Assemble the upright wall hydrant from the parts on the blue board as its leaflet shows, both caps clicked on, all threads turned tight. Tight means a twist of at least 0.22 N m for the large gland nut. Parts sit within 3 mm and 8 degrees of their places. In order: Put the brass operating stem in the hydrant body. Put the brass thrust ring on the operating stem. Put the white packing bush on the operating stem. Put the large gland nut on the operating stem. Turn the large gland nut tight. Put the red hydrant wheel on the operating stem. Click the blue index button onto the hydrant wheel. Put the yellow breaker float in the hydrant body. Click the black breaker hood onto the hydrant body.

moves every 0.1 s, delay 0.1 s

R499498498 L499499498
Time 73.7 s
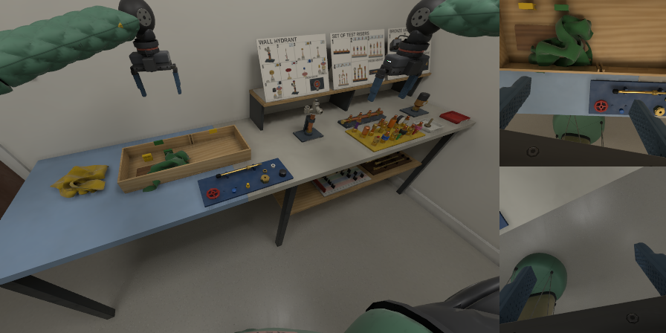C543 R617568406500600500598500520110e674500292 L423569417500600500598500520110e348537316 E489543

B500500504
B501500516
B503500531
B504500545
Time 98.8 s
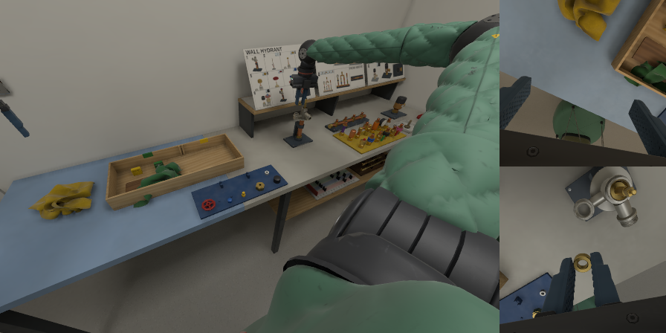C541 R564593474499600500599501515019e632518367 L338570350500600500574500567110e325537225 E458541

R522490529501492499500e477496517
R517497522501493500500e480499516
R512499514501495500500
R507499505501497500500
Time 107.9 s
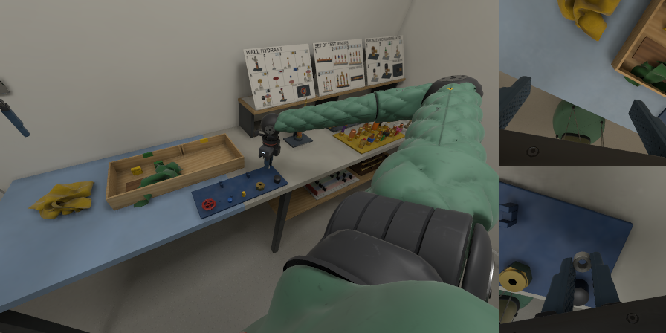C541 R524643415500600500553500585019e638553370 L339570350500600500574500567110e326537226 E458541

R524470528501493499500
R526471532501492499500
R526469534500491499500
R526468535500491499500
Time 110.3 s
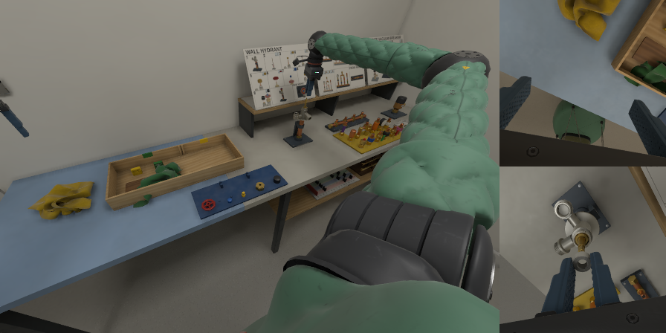C541 R575589489500600500494500600019e631535373 L338570349500600500574500567110e325537225 E458541

R501498497
R501501497
R501507497
R502512497
R502514497
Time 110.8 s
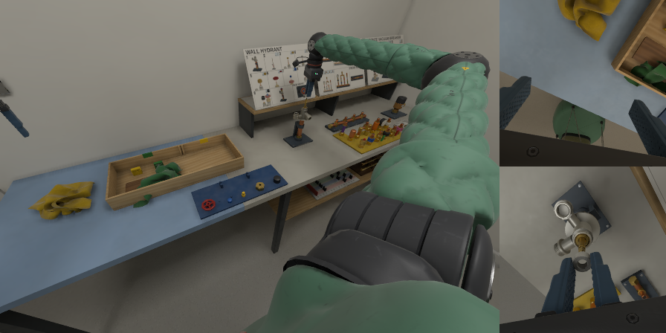C541 R575591489500600500494500600019e631536374 L338570350500600500574500567110e325537225 E458541

R501516497
R500519497
R501519498
R501517497
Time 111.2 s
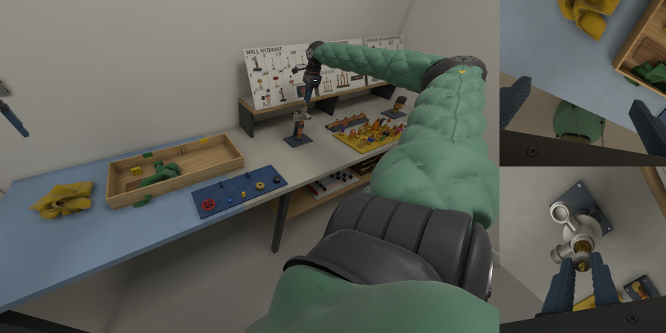C541 R575599489500600500494500600019e631538374 L338570350500600500574500567110e325537225 E458541

R501510497
R501503497
hold
hold
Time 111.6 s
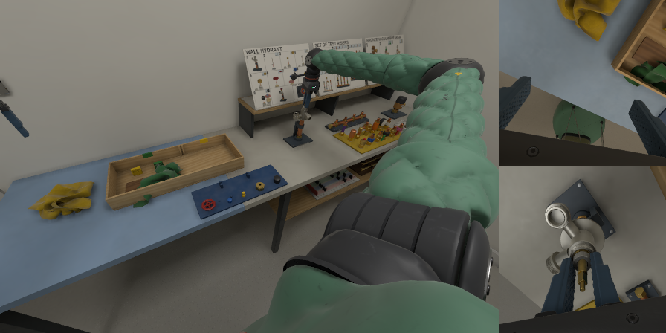C541 R576604489500600500494500600019e631539374 L338570349500600500574500567110e325537225 E458541

hold
hold
R501498496
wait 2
R501498497500500500531
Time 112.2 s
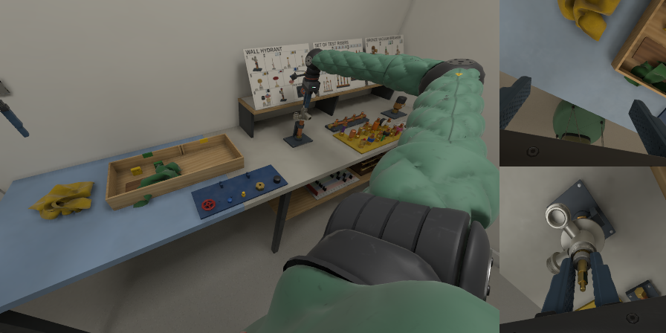C541 R576604489500600500494500600019e632539374 L338570349500600500574500567110e325537225 E458541

hold
hold
R500497497
R500495497
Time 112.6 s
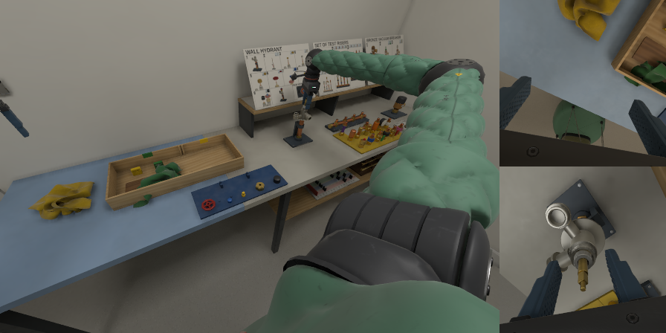C541 R576605489500600500494500600050e631539374 L338570349500600500574500567110e325537225 E458541

R501486497
R501474496
R499464494500499500500
R495462489
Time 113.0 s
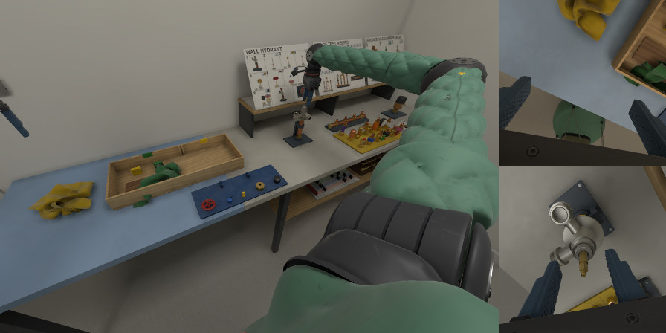C541 R575598488500600500494500600050e632539373 L338570349500600500574500567110e325537225 E458541

R486475475500497500500
R478494461500495500500
R475510455499496500500
R475519455499497500500
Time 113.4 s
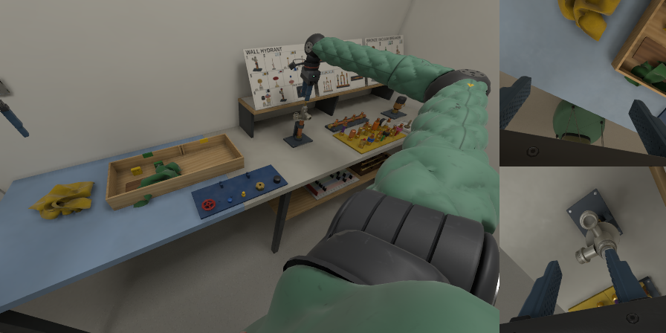C541 R568590478500600501489499599050e636545371 L338570350500600500574500567110e325537225 E458541

R476522457499497500500
R475523457499497500500e505528494
R475523457500497500500e504521494
R475524456500497500500e504515494
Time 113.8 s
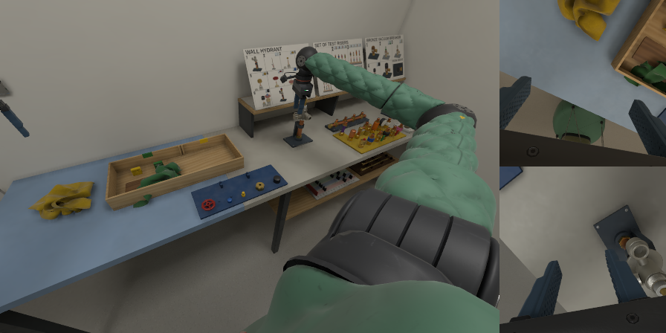C541 R557600460500600500485500599050e640565366 L338570350500600500574500567110e325537225 E458541

R475523457499497501500
R475523458499497501500
R475522460
R475523459499498500500
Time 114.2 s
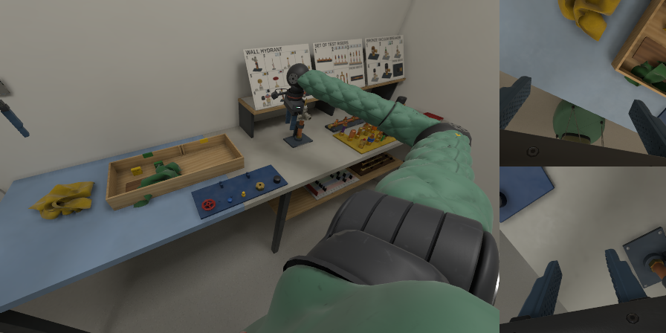C541 R547611443500600501481499598050e642577362 L338570350500600500574500567110e325537225 E458541

R476523459499497500500
R475523459500497500500e499496502
R475521460500497501500e500491503
R475522458500497501500
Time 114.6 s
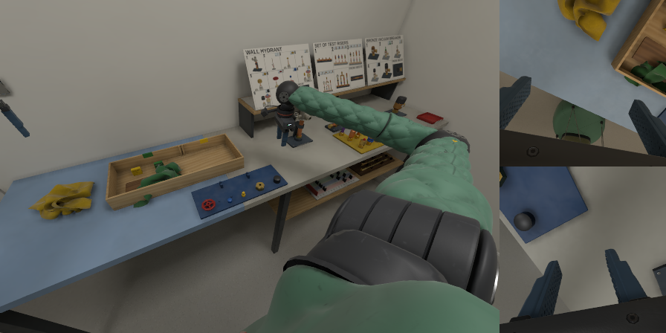C541 R536621426500600501478500597050e643582360 L338570350500600500574500567110e325537225 E458541

R476522459
R476522458499497500500
R476521459499497500500
R477520461500497500500
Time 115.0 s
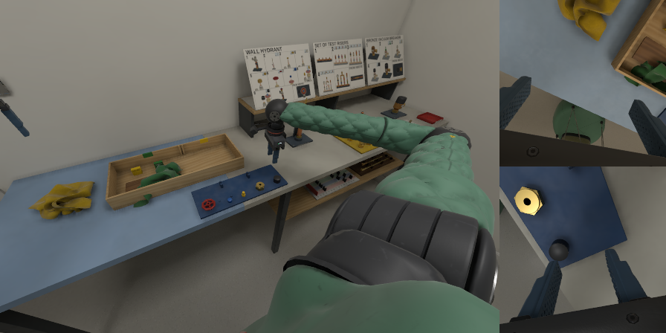C541 R525631409500600500474500596050e643579361 L338569350500600500574500567110e325537226 E458541

R484515469e492470515
R492509480e494496507
R495507485499499501500e495508504
R495505487e493515504
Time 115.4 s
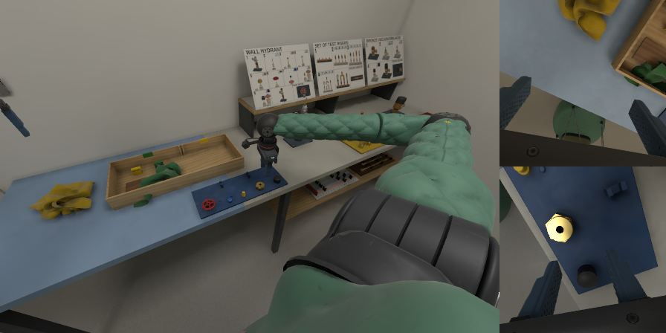C541 R519638398500600500472500596050e641571366 L338570350500600500574500567110e326537226 E458541

R494505487e494532500
R492506486500499501500
R491507483
R493505486
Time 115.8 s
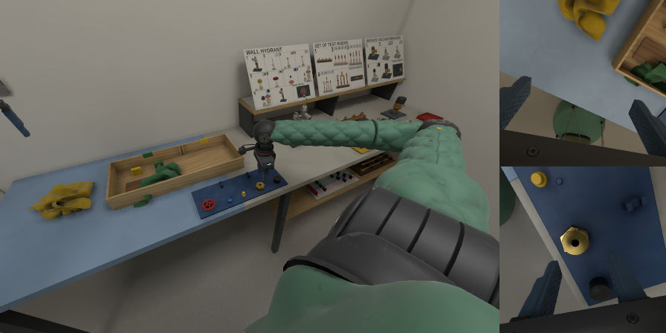C541 R515642392500600500470500595050e639576367 L338570350500600500574500567110e325537226 E458541

hold
hold
hold
hold
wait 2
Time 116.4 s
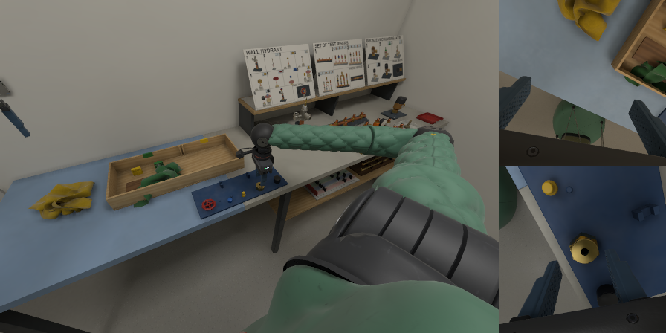C541 R513643390500600500470500595050e638582366 L338570350500600500574500567110e325537226 E458541

R502499500
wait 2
R501499499
hold
R501500499
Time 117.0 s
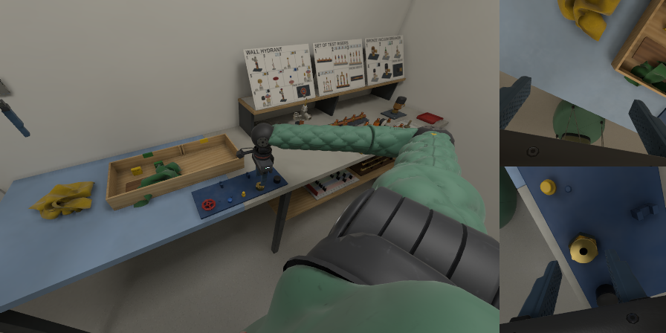C541 R514643390500600500470500595050e638582366 L338570350500600500574500567110e325537226 E458541

R502506499
R502514498
R502517498
R501517499
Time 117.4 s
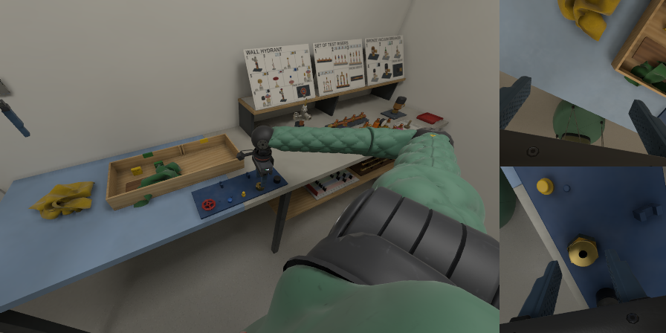C541 R514647390500600500470500595050e638583366 L338570350500600500574500567110e325537226 E458541

R501515499
R501512498
R501506498
hold
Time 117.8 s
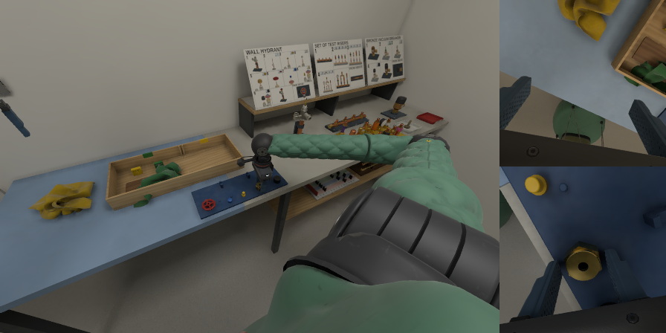C541 R514654390500600500470500595050e637587365 L338570350500600500574500567110e325537226 E458541

hold
hold
R501498499501500500460
R501498499501500500460
R500498499500500500460
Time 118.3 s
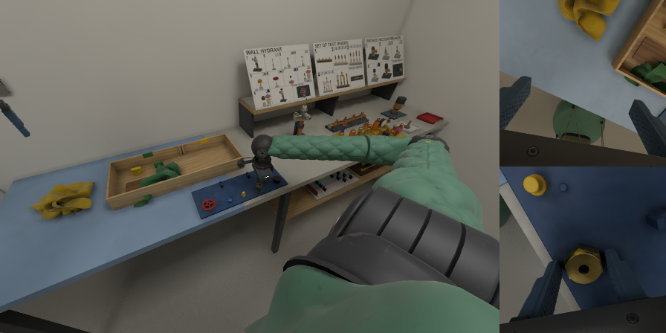C541 R514655390500600500470500595050e638588365 L338570350500600500574500567110e325537226 E458541

hold
R501499499500500500490
R501499499500500500490
R501493499500500500490
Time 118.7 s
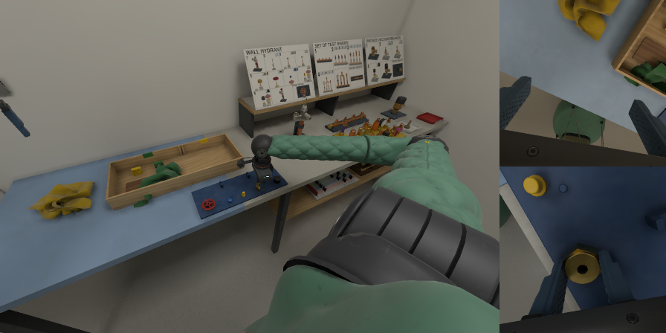C541 R514655390500600500470500595035e637588365 L338570350500600500574500567110e325537226 E458541

R501481499
R503469503500498500500
R508461509500496500500e502475505
R512465514500495500500
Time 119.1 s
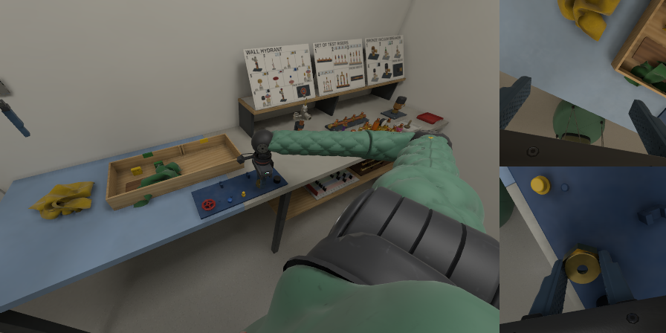C541 R514648391500600500469500595035e638583366 L338570350500600500574500567110e325537226 E458541

R513477514500496500500
R513486513500496499500e502489500
R510489513501495500500e502529493
R511490513501496501500e503548488
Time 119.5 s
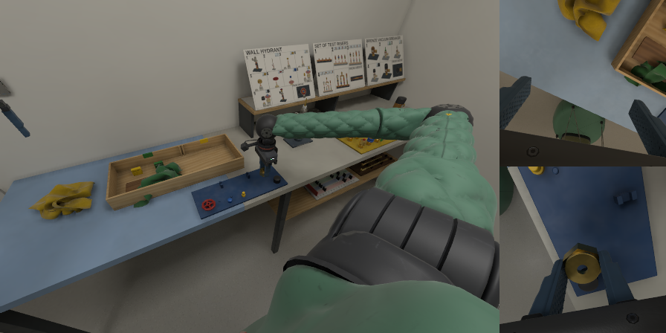C541 R518638398500600500462501593035e640566368 L338570350500600500574500567110e325537226 E458541

R514489514500496500500e504530491
R518483522500492500500
R522476532500489500500
R524474537501488500500
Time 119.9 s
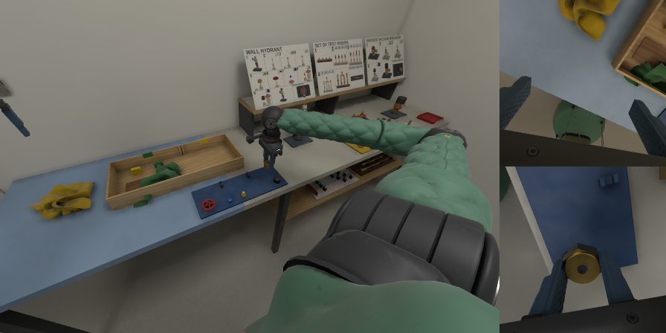C541 R523633406500600500455500589035e642581362 L338569350500600500574500567110e325537225 E458541

R525473538501487499500
R525473539501487499500
R525473539501487500500
R525473538500488500500
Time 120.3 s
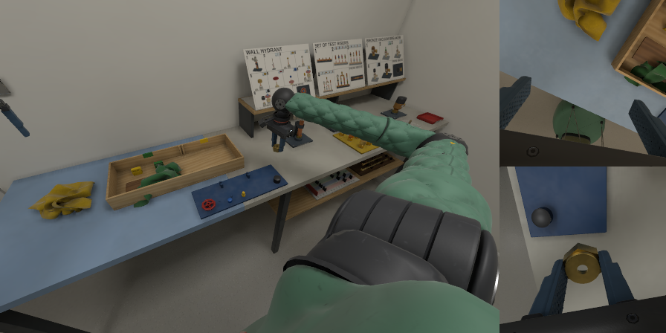C541 R534622423500600500439500579035e643583360 L338570350500600500574500567110e325537226 E458541

R525472539500488500500
R525473538501488499500
R524474537501487499500
R524473538501487500500
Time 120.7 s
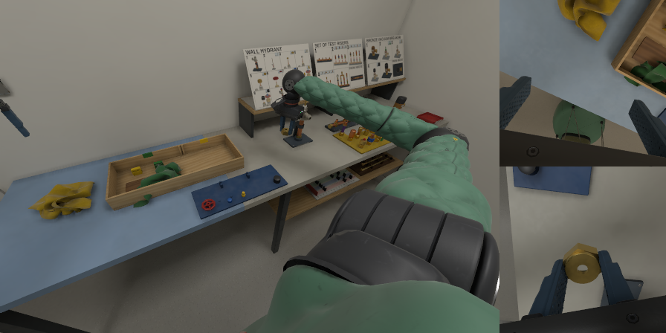C541 R545612440500600499426500567035e642579362 L338570350500600500574500567110e325537225 E458541

R525473538501488500500
R525472538501488500500
R525473537501488500500
R525473537501488499500
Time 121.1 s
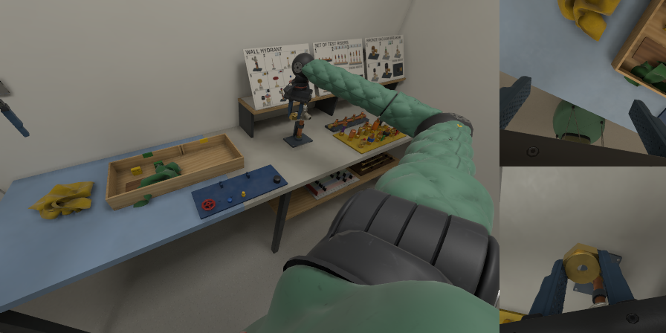C541 R555601457499600499414500552035e641569366 L338570350500600500574500567110e325537225 E458541

R525473538501488499500
R525474537501487500500e484436514
R524479535501487500500e482444512
R522487533501488500500
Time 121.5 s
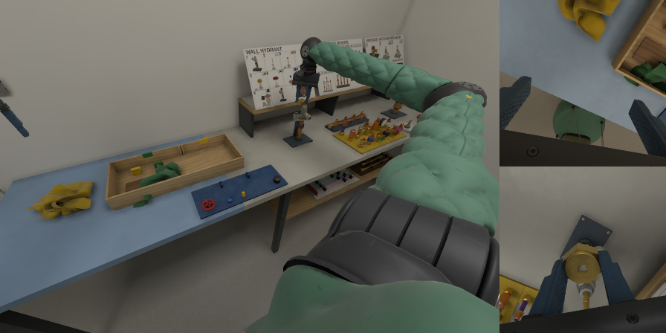C541 R566591474500600499406500535035e638549369 L338570350500600500574500567110e325537225 E458541

R520494529501489500500
R515499521501491500500
R510500514501494500500
R505499505
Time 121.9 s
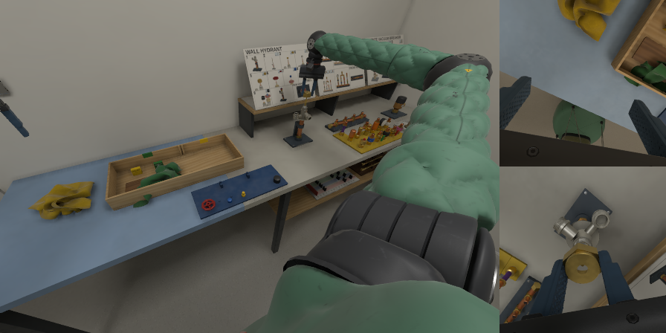C541 R574589487499600499402499519035e632536373 L338570350500600500574500567110e325537225 E458541

hold
R501498497
hold
hold
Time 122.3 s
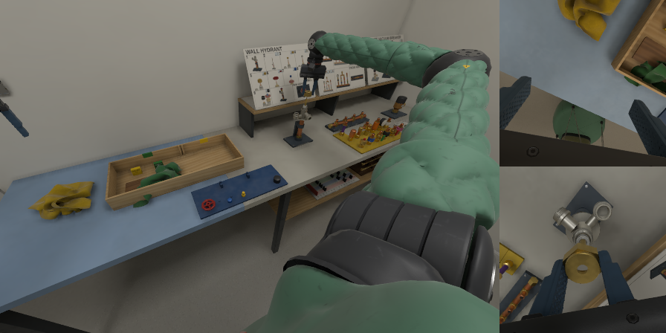C541 R575589489499600500401499517035e631534373 L338569349500600500574500567110e325537225 E458541

hold
R500497496
hold
R500497496
R500497497500499500500
hold
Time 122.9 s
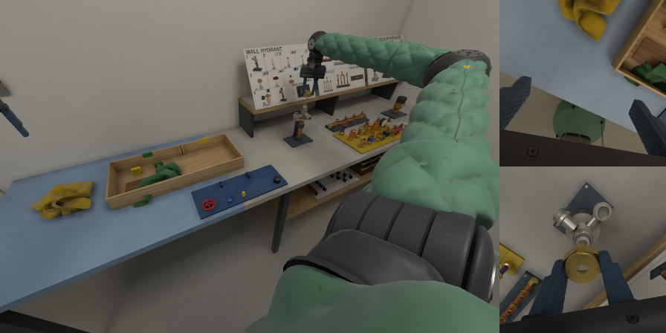C541 R575589489500600500401500517035e631535373 L338570349500600500574500567110e325537225 E458541

R501498497
R501502497
R501509498
R500515498
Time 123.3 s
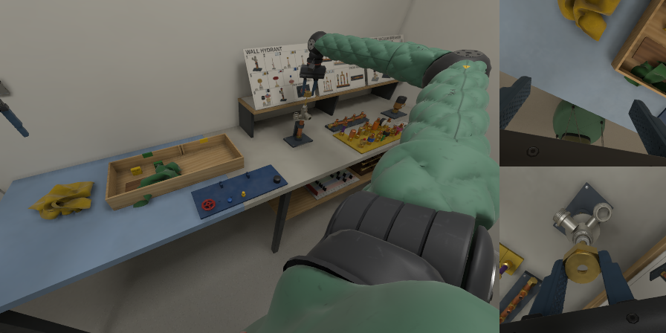C541 R575590489500600500401500516035e631535373 L338570349500600500574500567110e325537225 E458541

R501518497
R501518497
R501518497
R501515497
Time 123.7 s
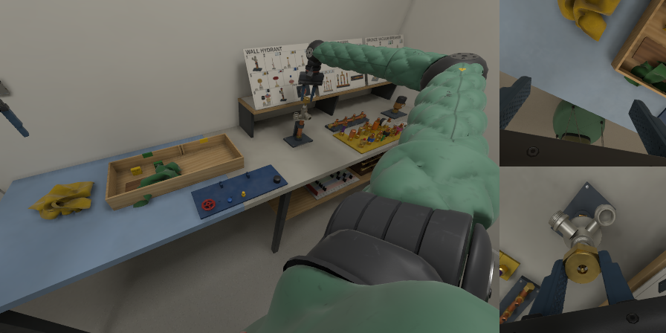C541 R575598489500600500401500516035e631537374 L338570349500600500574500567110e325537225 E458541

R501512497
R501508497
hold
hold
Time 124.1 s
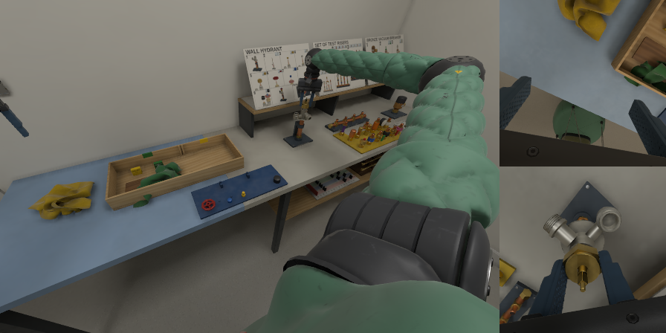C541 R575604489500600500401500516036e631538374 L338570349500600500574500567110e325537225 E458541

R501499497500523499500
R501499497500545499500
R501499497500553500500
R501499497500555500500
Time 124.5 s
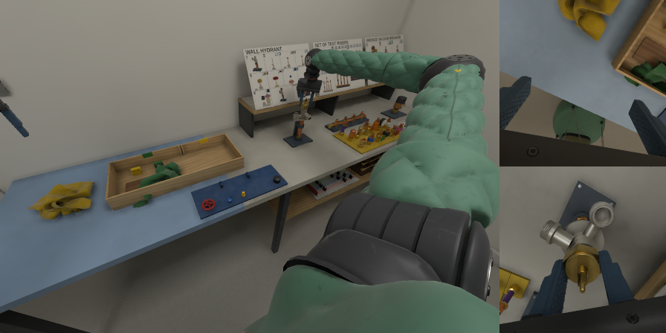C541 R575604489500600500411500546035e630537374 L338569350500600500574500567110e325537225 E458541

R501499497500556500500
R501499497500556500500
R501499497500555500500
R500499497500554500500e490490506
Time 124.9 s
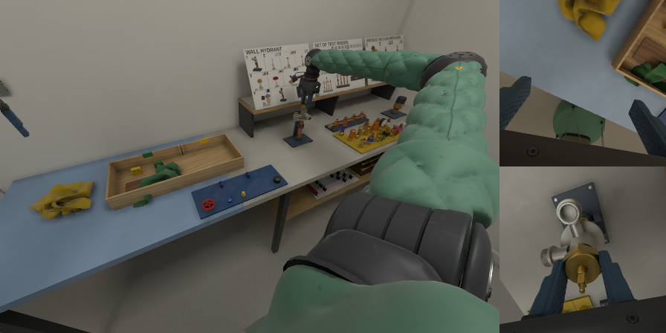C541 R575605489500600500473500596035e630536374 L338570350500600500574500567110e325537225 E458541

R500499497500554500500
R500499497500556500500
R501499497500556500500
R501499497500555500500
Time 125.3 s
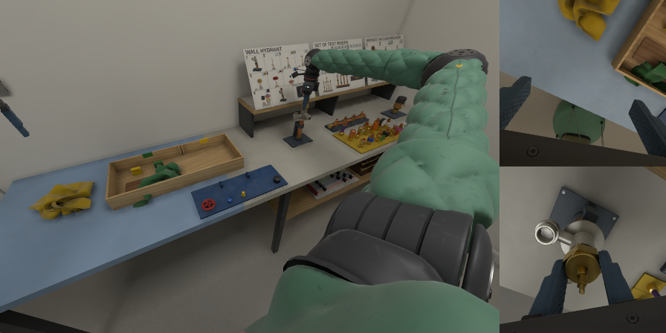C541 R575605489500600500549500587035e630534374 L338569350500600500574500567110e325537225 E458541

R501499497500554500500
R501499497500556500500
R501499497500555500500
R501499497500554500500
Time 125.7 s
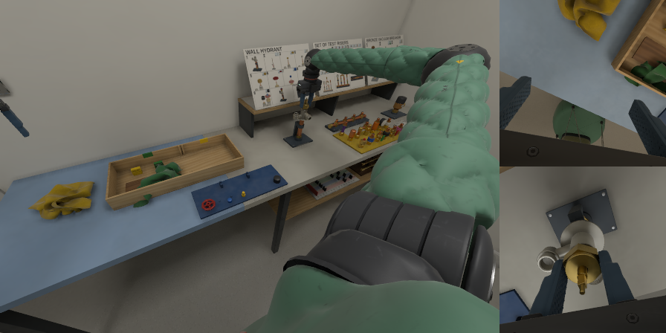C541 R575605489500600500597500524035e629532375 L338570350500600500574500567110e325537225 E458541

R501499497500555500500
R501499497500556500500
R501499497501555500500
R501499497501556500500
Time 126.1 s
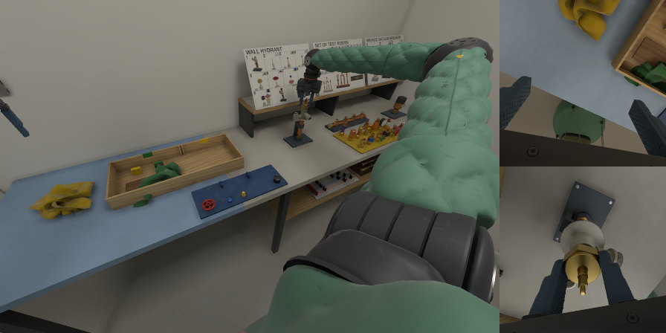C541 R575605489500600500585500447035e628529375 L338570350500600500574500567110e325537225 E458541

R501499497500555500500
R501499497500554500500
R501499497501555500500
R501499497500556500500
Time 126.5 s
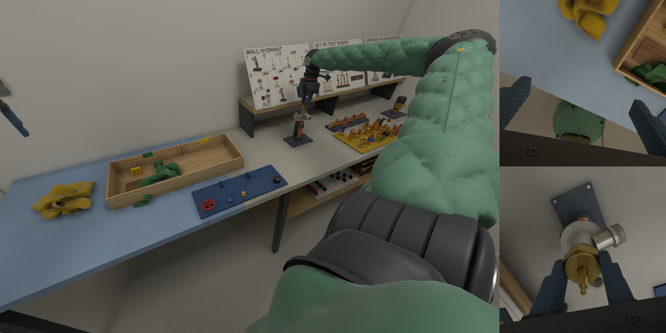C541 R575605489500600500521500402035e627525375 L338570350500600500574500567110e325537225 E458541

R501499496500555500500
R501499496500551500500e485484506
R501499496500533500500
hold
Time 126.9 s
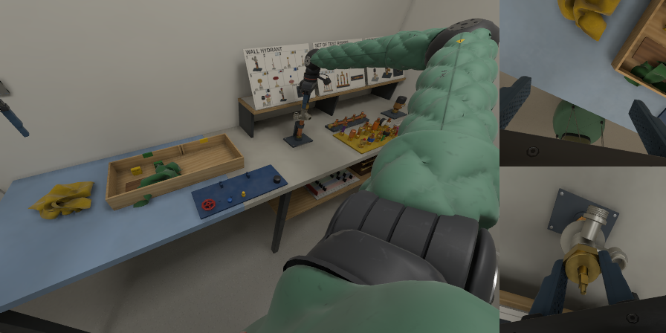C541 R575605489500600500445500416035e624520375 L338570350500600500574500567110e325537225 E458541

R501498496500503500500
hold
hold
R501499496500500500515
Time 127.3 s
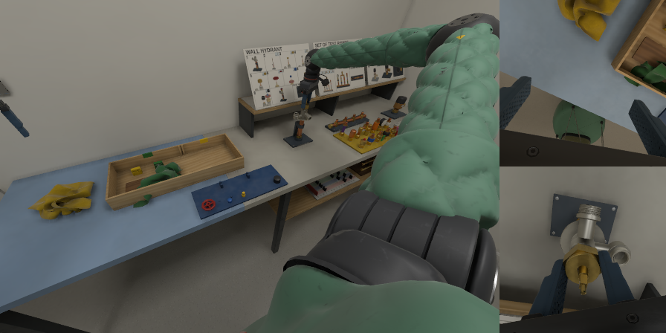C541 R575605489500600500436500423035e624518374 L338570349500600500574500567110e325537225 E458541

hold
hold
hold
R501497498500496500500
R501497498500478500500
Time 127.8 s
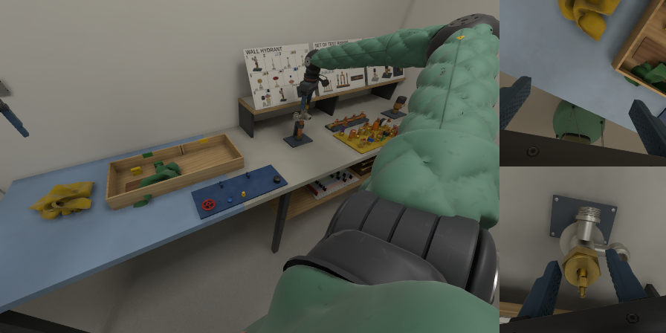C541 R575605489500600500436500423050e624519374 L338570349500600500574500567110e325537225 E458541

R501497497500458500500
R501497497500448500500
R501497497501446500500
R501497497500446500500
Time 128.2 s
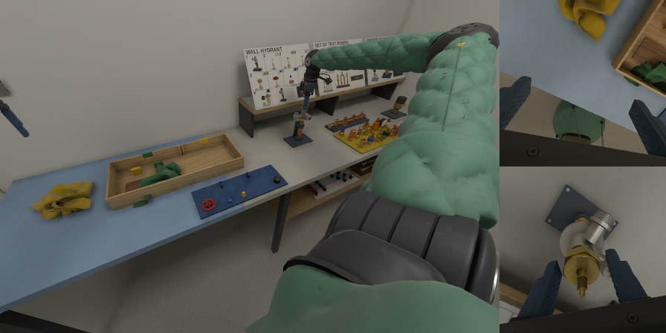C541 R575605489500600500484500401050e626523374 L338570350500600500574500567110e325537225 E458541

R501497497500446500500
R501497497500447500500
R501498497500446500500
R501497498500445500500
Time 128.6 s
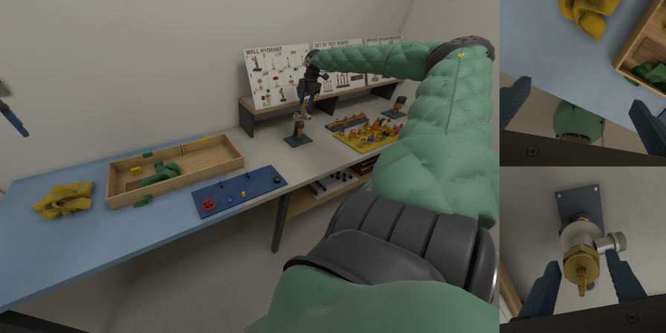C541 R575605489500600500559500419050e628529374 L338570349500600500574500567110e325537225 E458541

R502498497500446500500
R501497497500446500500
R501497497500446500500
R501496497500446500500
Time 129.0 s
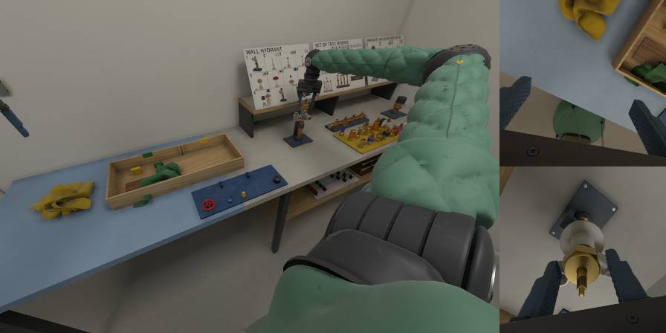C541 R575605489500600500599500487050e629532374 L338570349500600500574500567110e325537225 E458541

R501498496500447500500
R501497497500446500500
R501497497500447500500
R501497497501446500500
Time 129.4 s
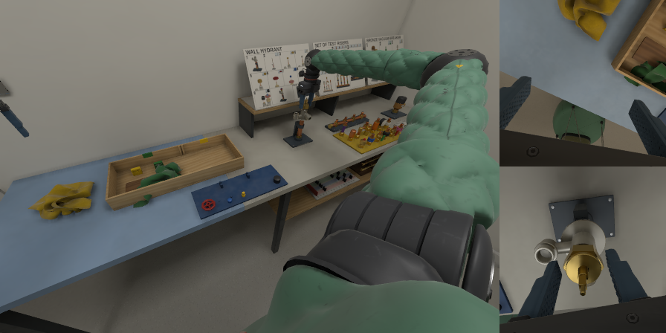C541 R575605489500600499578500563050e630535374 L338570349500600500574500567110e325537225 E458541

R501498497501445500500
R501498497500445500500
R501497497500446500500
R501497497500446500500
